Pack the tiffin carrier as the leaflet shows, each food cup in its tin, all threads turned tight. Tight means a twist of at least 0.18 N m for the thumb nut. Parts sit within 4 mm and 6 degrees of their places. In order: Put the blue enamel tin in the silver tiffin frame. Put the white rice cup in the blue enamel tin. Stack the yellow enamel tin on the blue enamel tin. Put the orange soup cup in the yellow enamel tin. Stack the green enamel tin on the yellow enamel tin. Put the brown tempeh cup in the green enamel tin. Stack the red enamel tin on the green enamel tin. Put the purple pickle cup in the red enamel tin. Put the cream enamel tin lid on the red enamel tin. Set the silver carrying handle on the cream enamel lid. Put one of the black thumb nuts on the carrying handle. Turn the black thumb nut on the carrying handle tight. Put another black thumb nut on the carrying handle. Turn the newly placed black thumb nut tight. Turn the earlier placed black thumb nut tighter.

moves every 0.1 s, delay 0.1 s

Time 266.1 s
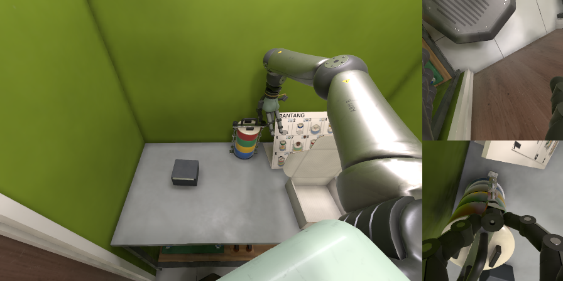C546 R565636414500600500526500403021t500480644i523595635m500518646r477592638e573545342 L445695234509597480447487416126t500576645i523426647m500426647r477426647e461622159 E476546

R500498498500551500500i500493505r500498502
R499498498500551500500t500508497i500494504e496504500
R499498498500551500500i500494504
R499498498500549500500t500506498i500497502m500490497r500499500e497500501
R500498498500539500500t500502499i500501499m500497499r500499500
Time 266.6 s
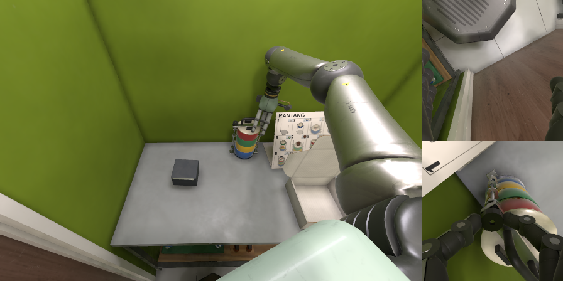C546 R565636414500600500437500422021t500480644i523586642m500518646r477589640e573548342 L445695234509597480447487416126t500576645i523426647m500426647r477426647e461622159 E476546

R500498498500526499500t500499500i500503498m500501500r500500501
R499499498500510500500r500501500
R499498498500492500500t500499500
R500498498500472500500t500499500i500501499m500501500
R500499498500457500500t500498500
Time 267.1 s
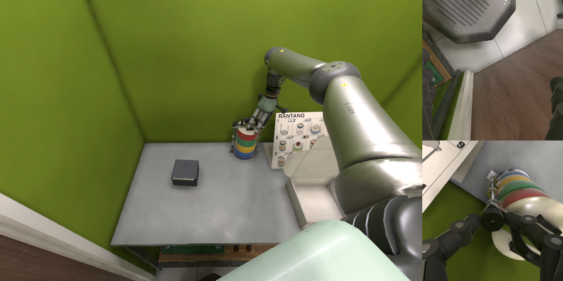C546 R565636414500600499434500425024t500478644i523589640m500520646r477590640e572548342 L445695234509597480447487416126t500576645i523426647m500426647r477426647e461622159 E476546

R499499498500450500500m500502500
R499499498500449500500t500499500
R499498498501450500500i500503498r500503498
R500498498501449500500t500499500i500508494m500501500r500506496
R500498498500450500500i500510493m500501500r500505496
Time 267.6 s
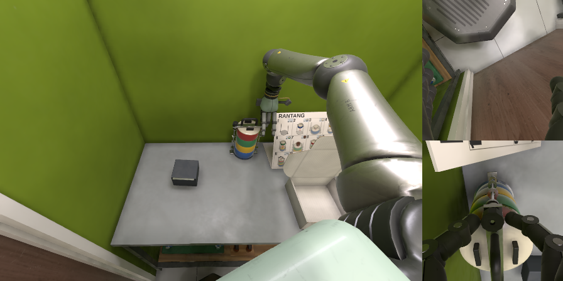C546 R565636414500600500522500403028t500477645i523592638m500522646r477591639e573543342 L445695234509597480447487416126t500576645i523426647m500426647r477426647e461622159 E476546

R499499498500451500500t500501500i500511491m500499500r500511490e497501501
R499499499500461500500t500504500i500507494m500495500
R500499498500474500500
R499499498500490500500t500501500m500499500
R500498498500508500500t500503499i500502498m500494498r500505496
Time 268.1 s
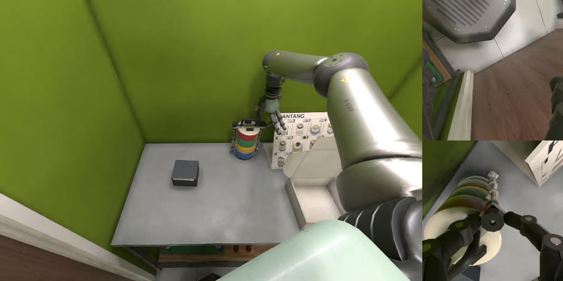C546 R565637414500600499573499432024t500478645i523599632m500520647r477597634e573543342 L445696234509597480447487416126t500576645i523426647m500426647r477426647e461622160 E476546

R499499498500528500500t500507498i500499500m500489496r500501499
R500499498500543500500t500509497i500496503m500486495r500497503
R499499498500549500500i500495504r500493505
R499498499501551500500t500509497i500496503m500487495r500494505
R500498499501551499500i500497502r500493505
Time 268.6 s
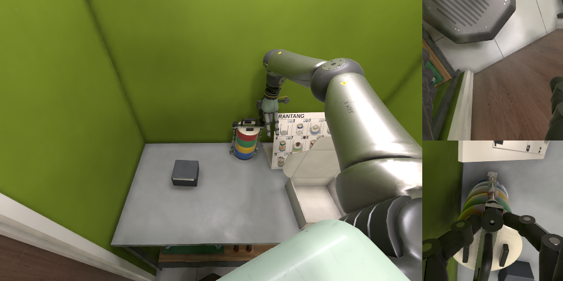C546 R565637414500600500507500400020t500480644i523592638m500518646r477594636e573547342 L445696234509597480447487416126t500576645i523426647m500426647r477426647e461622160 E476546

R500498498500550500500r500493504
R499498498500550500500r500495503e497502501
R499499498500549500500t500506498i500501499m500490497
R500498498500540500500t500502499i500502499m500497499r500502499
R500498498500528500500t500499500m500501500r500503498e497500501
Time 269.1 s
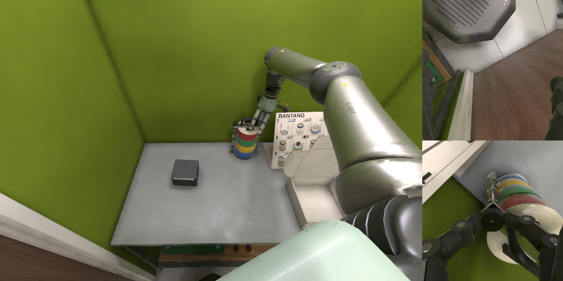C546 R565636414500600500427500431021t500480644i523586642m500518646r477588640e572549342 L445695234509597480447487416126t500576645i523426647m500426647r477426647e461622159 E476546

R499499498500514500500
R499498498500505500500t500499500r500502499
Rt500499500m500501500
Rt500498500
R500499498500499500500m500501500
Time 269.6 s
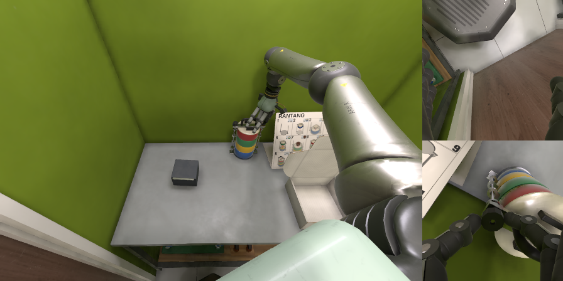C546 R565636414500600499419500441025t500478644i523588641m500520646r477591638e572548342 L445695234509597480447487416126t500576645i523426647m500426647r477426647e461622159 E476546

R500499497500494500500t500499500
R500499497500487500500
R500498498501474500500i500505497m500501500r500503498
R499498498501461500500t500499500i500510493m500502500r500507494
R500499498500455500500i500508494
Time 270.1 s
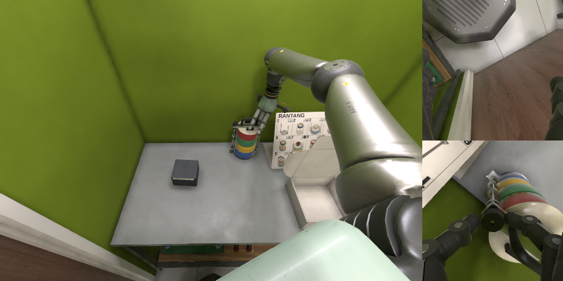C546 R565636414500600500446500416027t500477644i523591638m500521646r477594636e573546342 L445695234509597480447487416126t500576645i523426647m500426647r477426647e461622159 E476546

R500499498500454500500i500507495r500507494
R499499498500455500500i500507494r500508493
R499499498500455500500t500499500
R499498499500454500500
R500498498500456500500t500501500i500504496m500499500e499500501
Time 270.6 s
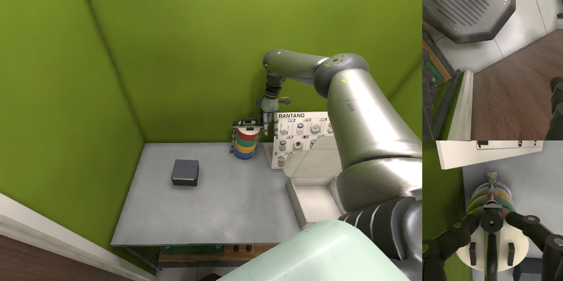C546 R565636414500600499529499404029t500476644i523599632m500523646r477598633e573543342 L445695234509597480447487416126t500576645i523426647m500426647r477426647e461622159 E476546

R499498498501463500500t500504500m500496500
R500499498500475500500i500503497e499503501
R500499498500491500500t500504500m500496500
R499499498500508500500t500501500
R499499498500529500500t500507498i500502499m500490497r500502498
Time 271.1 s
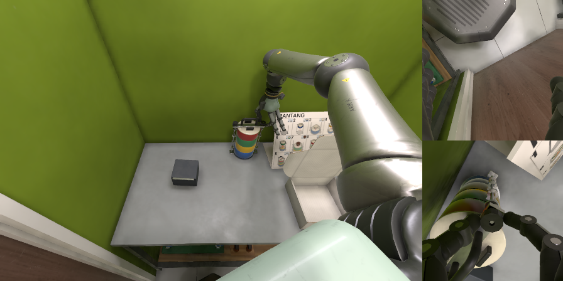C546 R565636414500600500558500418024t500478645i523599632m500520647r477599633e573544342 L445695234509597480447487416126t500576645i523426647m500426647r477426647e461622159 E476546

R500499498500546500500t500512495i500498501m500481492r500499501
R500499498500552500500t500514495i500495504m500479491r500496503
R500498498500553500500t500514495i500494505r500494504
R500498498500553499500i500494505r500494504e497503502
R500498498500552499500t500510497i500496503m500485495
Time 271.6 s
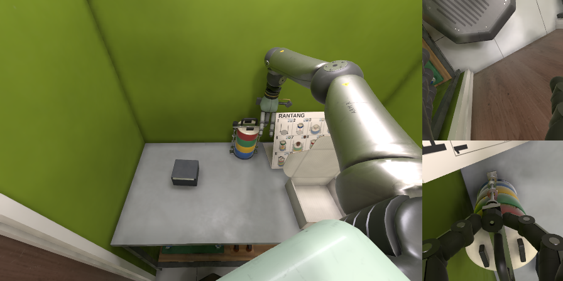C546 R565637414500600499469499405019t500480644i523594636m500517646r477592637e573547342 L445695234509597480447487416126t500576645i523426647m500426647r477426647e461622159 E476546

R499498498500541500500t500503499i500501499m500495499r500502499
R500498498500527500500t500499500i500504497m500500499r500504498e498501501
R500498498500509500500i500504497m500500499 Le500501501
R499498498501492500500t500499500i500504497m500500499
R499499498501471500500t500499500i500502498m500501500
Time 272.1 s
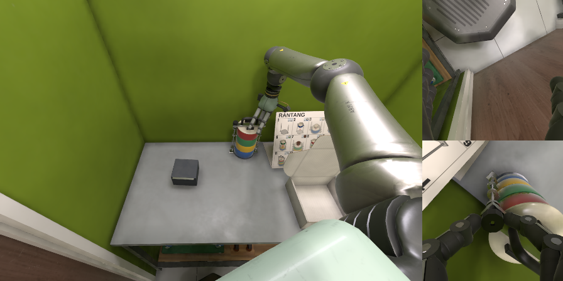C546 R565636414500600500437500423023t500479644i523595636m500519646r477594637e573547342 L445695234509597480447487416126t500576645i523426647m500426647r477426647e461622159 E476546

R500500498500455500500t500498500
R499498499500448500500t500498500
R498498498500446500500
R499498498500447500500t500500499
R500499498500448500500t500501501i500507494m500500501r500509492e499498501
